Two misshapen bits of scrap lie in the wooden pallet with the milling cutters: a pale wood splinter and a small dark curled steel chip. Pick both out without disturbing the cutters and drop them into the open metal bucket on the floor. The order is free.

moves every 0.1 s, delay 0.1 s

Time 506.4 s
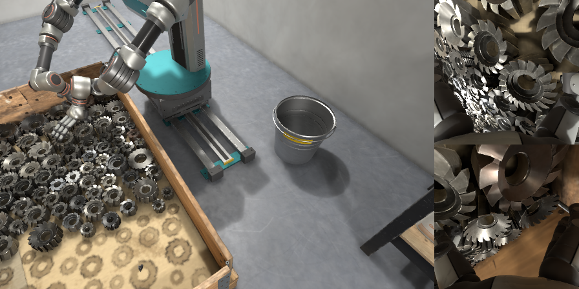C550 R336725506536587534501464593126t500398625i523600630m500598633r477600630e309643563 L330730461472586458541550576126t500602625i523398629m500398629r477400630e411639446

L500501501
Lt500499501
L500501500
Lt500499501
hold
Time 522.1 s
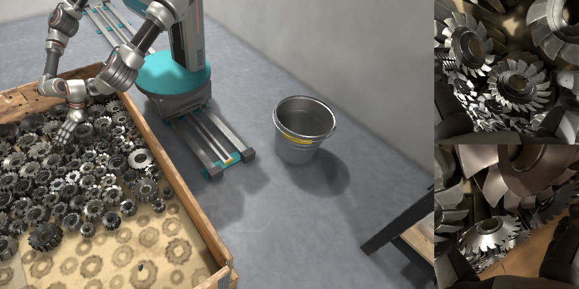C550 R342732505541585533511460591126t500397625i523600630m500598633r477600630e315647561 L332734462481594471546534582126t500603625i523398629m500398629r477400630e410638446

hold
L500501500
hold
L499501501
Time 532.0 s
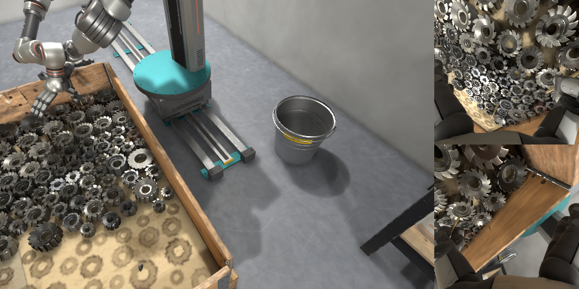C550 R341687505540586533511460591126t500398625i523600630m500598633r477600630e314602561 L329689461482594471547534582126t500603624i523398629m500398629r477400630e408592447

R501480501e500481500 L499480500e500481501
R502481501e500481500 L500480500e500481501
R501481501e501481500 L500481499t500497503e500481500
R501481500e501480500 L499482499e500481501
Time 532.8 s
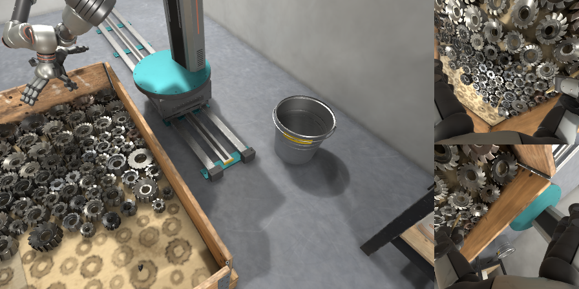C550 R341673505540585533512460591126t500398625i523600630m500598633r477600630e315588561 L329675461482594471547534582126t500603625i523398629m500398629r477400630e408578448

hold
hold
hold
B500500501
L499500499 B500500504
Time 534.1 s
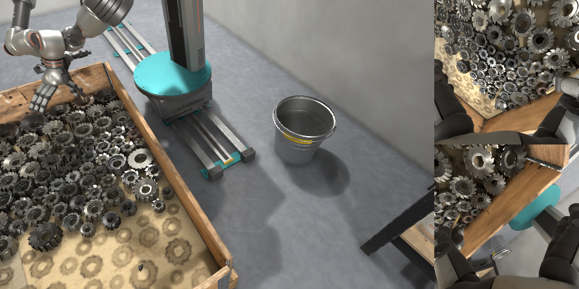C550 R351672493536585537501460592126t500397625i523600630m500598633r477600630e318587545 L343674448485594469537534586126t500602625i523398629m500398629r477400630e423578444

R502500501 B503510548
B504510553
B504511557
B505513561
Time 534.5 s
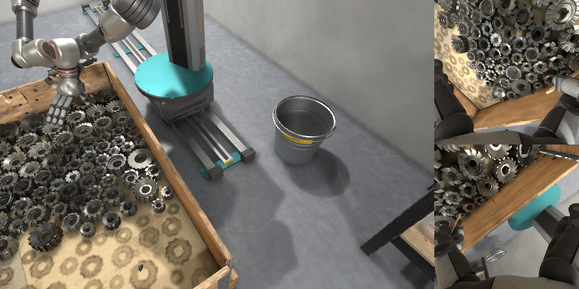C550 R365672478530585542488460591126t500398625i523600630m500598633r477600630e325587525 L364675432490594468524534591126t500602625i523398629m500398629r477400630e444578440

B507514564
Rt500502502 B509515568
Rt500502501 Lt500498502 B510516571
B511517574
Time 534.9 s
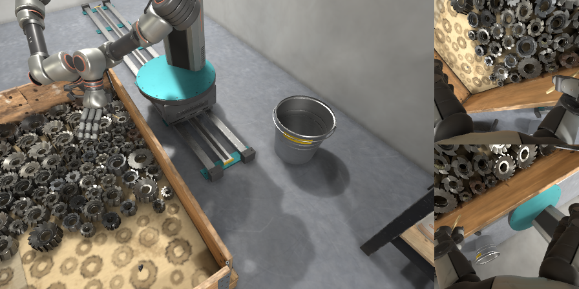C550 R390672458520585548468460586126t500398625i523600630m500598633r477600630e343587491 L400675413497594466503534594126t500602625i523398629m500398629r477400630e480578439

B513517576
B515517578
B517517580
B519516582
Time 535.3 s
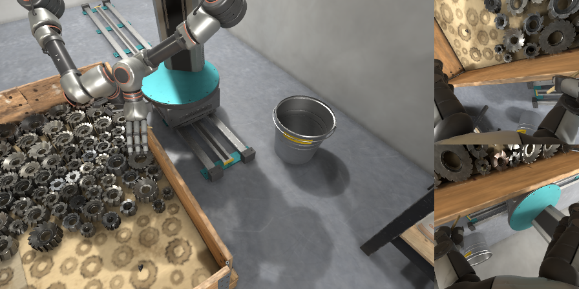C550 R421672441508585551448460575126t500398625i523600630m500598633r477600630e367587461 L440674400505594466481534592126t500603624i523398629m500398629r477400630e512578443

Lt500497503 B520515583
B521515583
B523514584
B524512585
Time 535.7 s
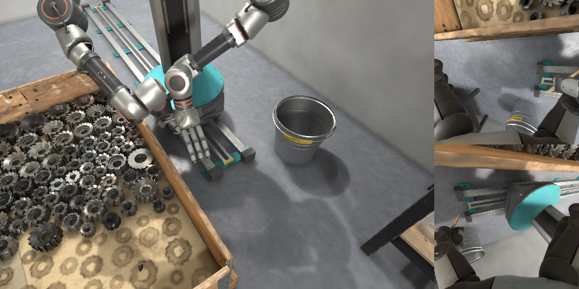C550 R455672429495585552431460560126t500398625i523600630m500598633r477600630e398587434 L485674394513594469458534584126t500603625i523398629m500398629r477400630e543578454

B525510585
B525508584
B525507583
B525506582
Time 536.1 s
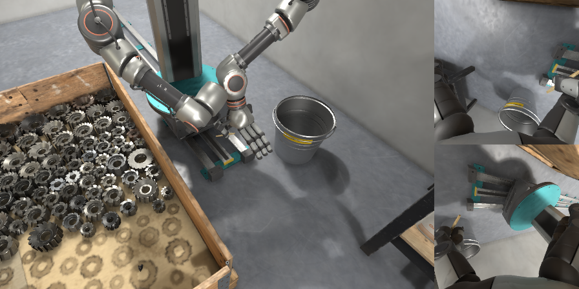C550 R490672424482585549418460540126t500398625i523600630m500598633r477600630e433587414 L527674398521594473437534570126t500603625i523398629m500398629r477400630e568578471

B524504581
B523501579
B522500577
B521499575
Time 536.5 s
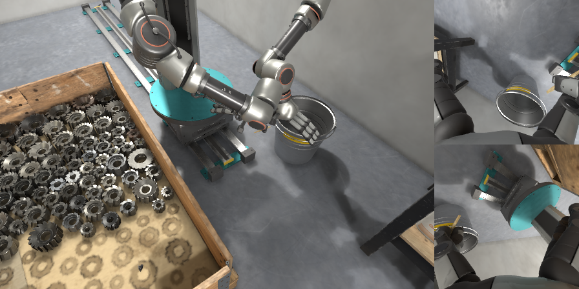C550 R518672425471585544411460521126t500398625i523600630m500598633r477600630e459587405 L560674408526594479424534555126t500603625i523398629m500398629r477400630e581578485

B520498572
Lt500496503 B519497569
Rt500502502 B517496566
B515496563
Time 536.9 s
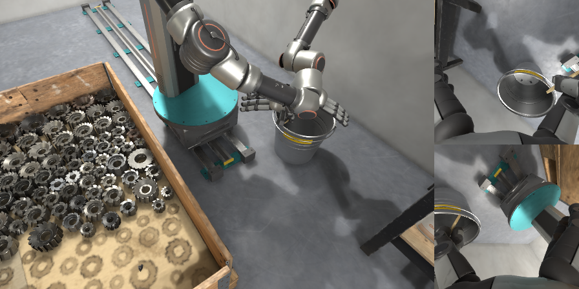C550 R543672433462585536409460501126t500398625i523600630m500598633r477600630e491587399 L588674425530594485413534537126t500603625i523398629m500398629r477400630e591578505

B513496559
R499500501 Lt500497502 B511496554
B510496550
B509496546
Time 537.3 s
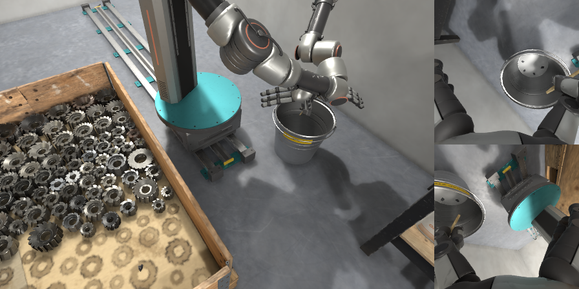C550 R560672443457585529410460484126t500397624i523600630m500598633r477600630e515587400 L605674443533594491408534520126t500602625i523398629m500398629r477400630e594578523

B507495542
Rt500503503 Lt500498502 B506496537
B505498532
B504497527
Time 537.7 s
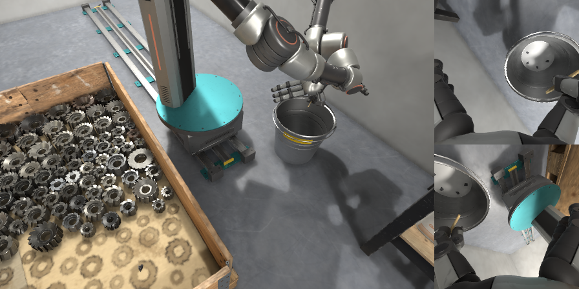C550 R571672452453585522413460471126t500397625i523600630m500598633r477600630e533587405 L616674460534594496406534507126t500602625i523398629m500398629r477400630e593578538

Lt500498502 B503497522
B503498517
B502499512
B501500506
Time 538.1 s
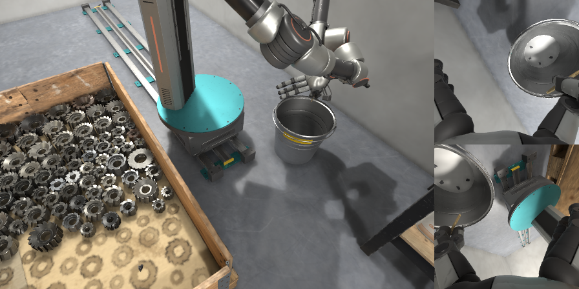C550 R575672457452585519415460466126t500398625i523600630m500598633r477600630e540587407 L619674467534594498406534501126t500603624i523398629m500398629r477400630e592578543

hold
hold
R500500500500500500500t500502502 L500500500500500500500
hold
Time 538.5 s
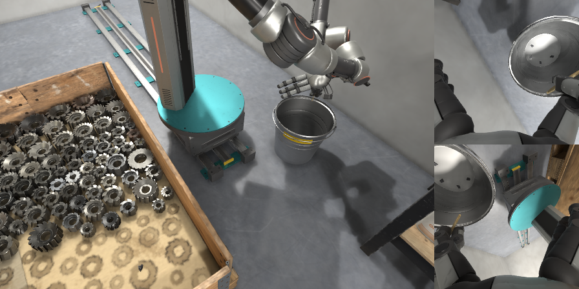C550 R575672458452586519415460465126t500398625i523600630m500598633r477600630e540587407 L619674468534594498406534500126t500603624i523398629m500398629r477400630e592578544

Rt500502501
hold
R499502500 L500502500
R500508500e500508501 L501508500e500508500
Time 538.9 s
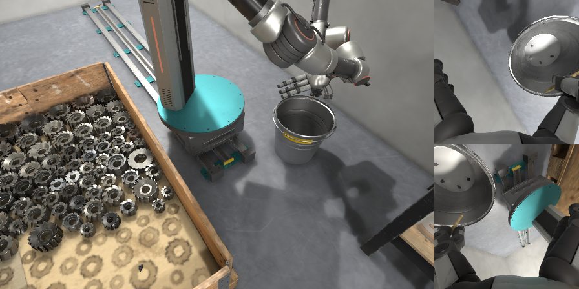C550 R576672458452586519415460466126t500398625i523600630m500598633r477600630e540587407 L619674468534594498406534500126t500602625i523398629m500398629r477400630e592578544

R500515501t500501501e500515500 L501515500e500515500
R500520501e500520500 L501520500e500520500
R500524500e500522503 L501524500e498523499
R500525500e500522503 L500525500e498523499
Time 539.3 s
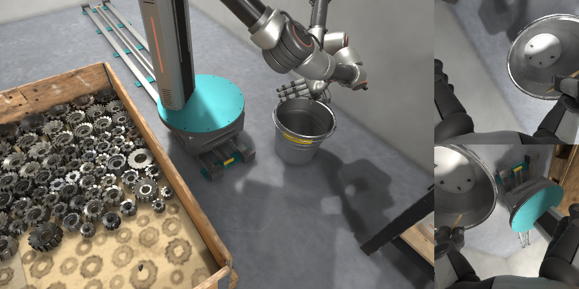C550 R576680458452586519415460465126t500398625i523600630m500598633r477600630e540596408 L620682468534594498406534500126t500602625i523398629m500398629r477400630e591586543

R500523500e500521501 L500523500e499522499
R500521500e500520500 L501521500e500521500
R499520500e500520500 L500520499e500520500
R500519500e500520500 L500519500e500520500
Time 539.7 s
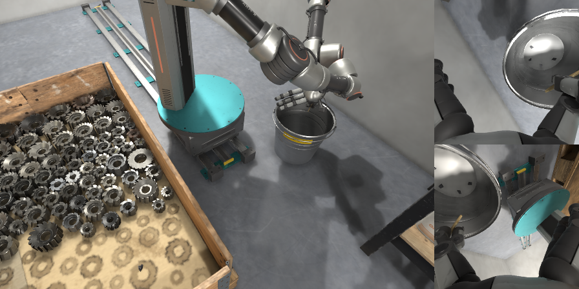C550 R576690458452586519415460465126t500398625i523600630m500598633r477600630e540605408 L620692468534594498406534500126t500602625i523398629m500398629r477400630e591596543

R500519500e500520500 L500519500e500520500
R500520500e500520500 L501520500e500520500
R499520500e500520500 L501520500e500520500
R499519500e500519499 L500519500e500519500
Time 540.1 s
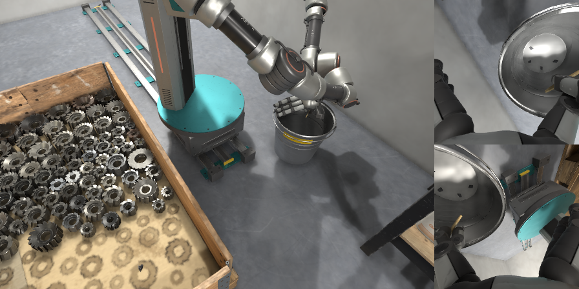C550 R576699458452586519415460465126t500398625i523600630m500598633r477600630e540614408 L620701468534594498406534500126t500602625i523398629m500398629r477400630e591604543

R500519500e500519500 L500519500e500520500
R500517500e500519499 L501517500e501519500
R500512500e500517496 L500512500t500498501e503515501
R500505500 L500505500
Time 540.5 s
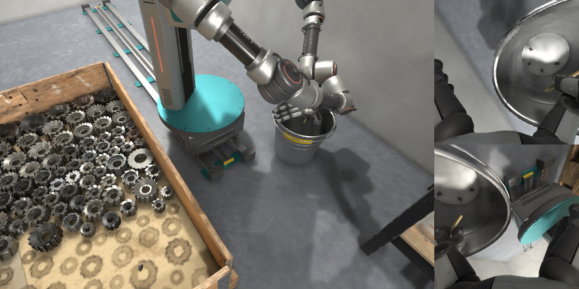C550 R576707458452586519415460465126t500398625i523600630m500598633r477600630e540622407 L619709468534594498406534500126t500602625i523398629m500398629r477400630e592612544

hold
Lt500499501
hold
Lt500500501
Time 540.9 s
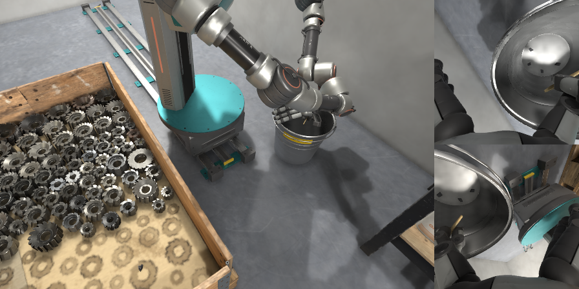C550 R576707458452586519415460465126t500398625i523600630m500598633r477600630e540622407 L619709468534594498406534500126t500601625i523398629m500398629r477400630e592612544

Lt500500501
hold
Lt500499501
R501500499 L499501500
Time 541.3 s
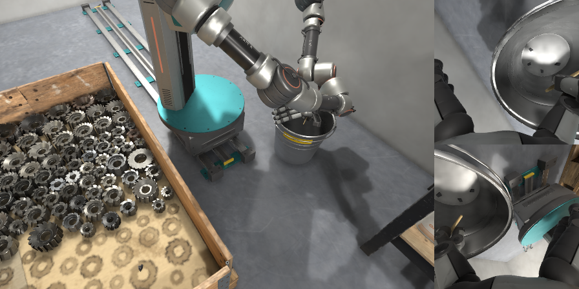C550 R576707458452586519415460465126t500398625i523600630m500598633r477600630e540622407 L620709468534594498406534500126t500603625i523398629m500398629r477400630e592612544

R503500499 L497501501
R503500499t500501501 L497500502
R502500498t500499500 L498500502t500500499
R501501498 L499500502
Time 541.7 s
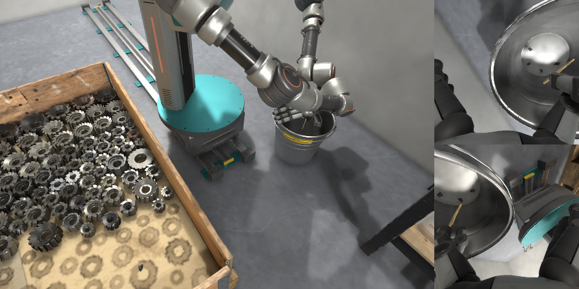C550 R577707458452585519415460465126t500399626i523600630m500598633r477600630e540622408 L619709469534594498406534500126t500602626i523398629m500398629r477400630e592613545

R501501498t500499499
hold
hold
hold
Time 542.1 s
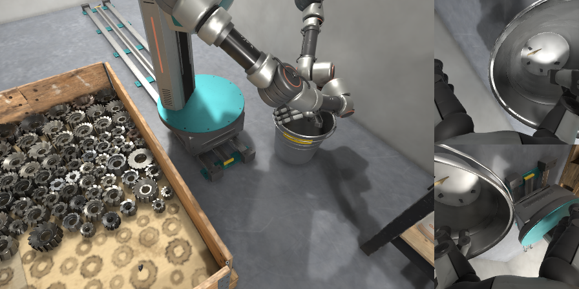C550 R577707457452585519415460465126t500398625i523600630m500598633r477600630e540622408 L618709470534594498406534500126t500602625i523398629m500398629r477400630e592613545

hold
hold
R499497498 L501498502
R497495495499501499500 L502495505500500501500
R496492492499502498500 L504491508500499501500
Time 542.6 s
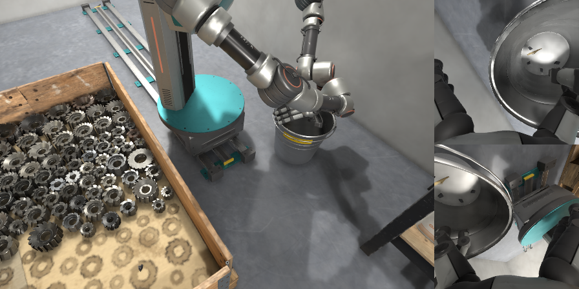C550 R577706456452586519415460465126t500398625i523600630m500598633r477600630e540622407 L619709470534594498406534500126t500602625i523398629m500398629r477400630e592612545

R495488490499502497500 L505487510500499502500
R493481486498502497500 L507480514500499503500
R491475482497503496500 L509473518500498504500
R490468479497504494500 L510464520500498505500e514473524
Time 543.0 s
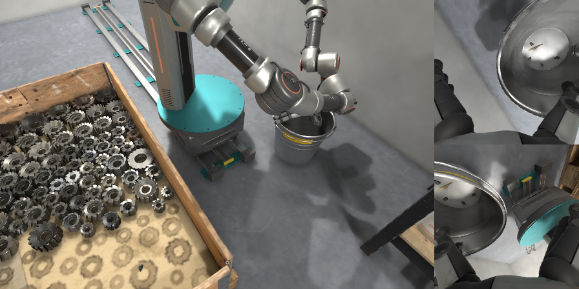C550 R573698450458589517411464470126t500398625i523600630m500598633r477600630e536617393 L622700477530595498405530498126t500602625i523398629m500398629r477400630e597606554

R488462476496505494500 L510458522500498505500e514468526
R487459474496505494500 L506459527500497505500e510471532
R488461473496505494500 L501465534500497506500e506475537
R487467468496505494500 L495476541501497506500e502480540
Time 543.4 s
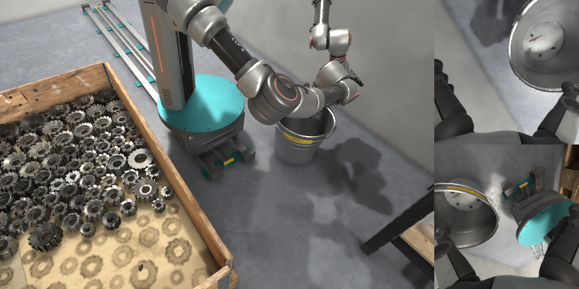C550 R568681439470594514406473480126t500398625i523600630m500598633r477600630e528607374 L624682489523597499403522494126t500602625i523398629m500398629r477400630e601594568

R487473463496505494500 L490486546501497506500e497486544
R487479459496505494500 L487494549500497506500e493491545
R487485456496505494500 L486498549500497506500e490491545
R488489454495505493500 L485499549500498506500
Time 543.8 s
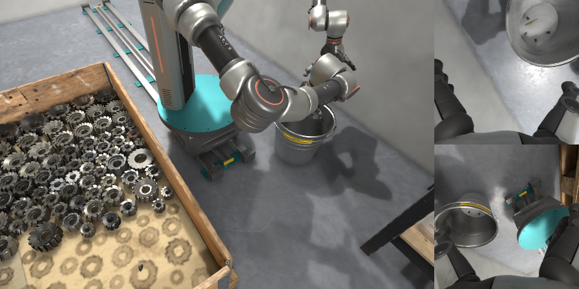C550 R562671421481598510402482489126t500398625i523600630m500598633r477600630e514598360 L619678510515599499402514490126t500602625i523398629m500398629r477400630e598589589

R488491454495505493500 L485499549500498506500
R487491454496505494500 L485499550501497506500
R487491455496505494500 L485499549501497506500
R488492458496504494500 L486499544500498506500
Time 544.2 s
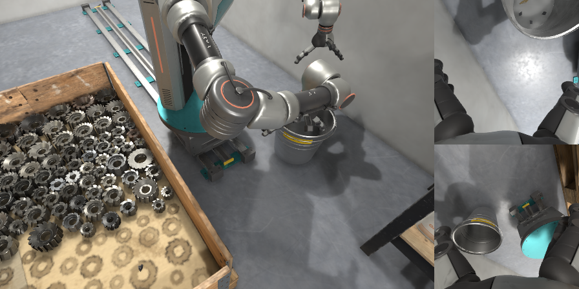C550 R558668403491599506400491496126t500398625i523600630m500598633r477600630e501593352 L613678529507600500401507487126t500602625i523398629m500398629r477400630e592586604

R490493463496504494500 L488499539500498505500
R492495471497503495500 L491499531501498504500e486490522
R494496479498502497500 L494499522
R497498489 L497500511500499501500
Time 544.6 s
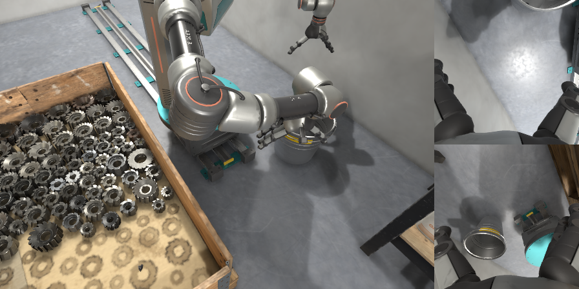C550 R553665387500600501400500502126t500398625i523600630m500598633r477600630e484586346 L607677545501600500401501484126t500602625i523398629m500398629r477400630e583582619

R499500497499501500500
hold
hold
Rm500507494
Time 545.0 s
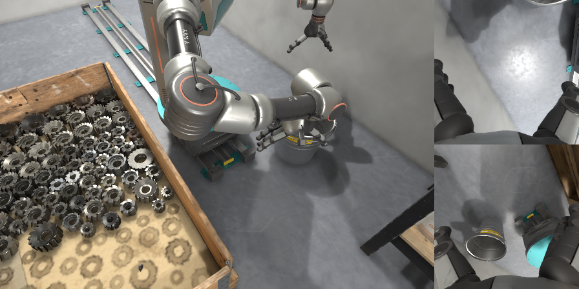C550 R553665386500600500400500503126t500398625i523600630m500598633r477600630e483586346 L607677546500600500401500483126t500602625i523398629m500398629r477400630e582582620

Rt500504503i500502499m500503497r500502499
Rt500512511m500492505
Rt500521517i500500501m500480513r500500501
Rt500524517i500500501m500478512r500500501
